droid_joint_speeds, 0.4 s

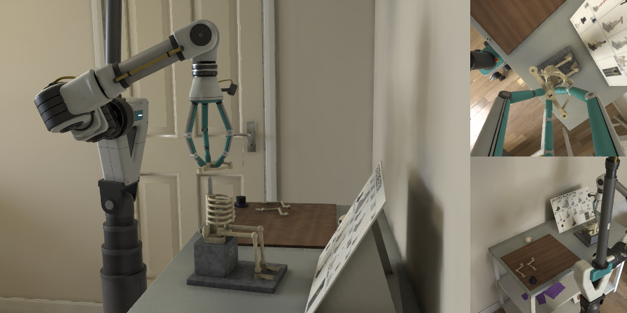R joints 120 71 -90 86 -83 114 -99, 491 -436 280, 1 0 -100, 44 -90 0, 19, tips 0 -14 199, 16 10 199, -12 8 199. Torso joints 292. Camera 896 -1583 485, -28 95 -16, 96 28 -3

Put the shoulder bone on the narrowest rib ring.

[-0.01, 0.00, 0.00, 0.00, 0.00, 0.00, -0.03, 0.98, 0.000, 0.000, 0.000, 0.000, 0.000, 0.000, 0.000, 0.000, 0.000, 0.000]
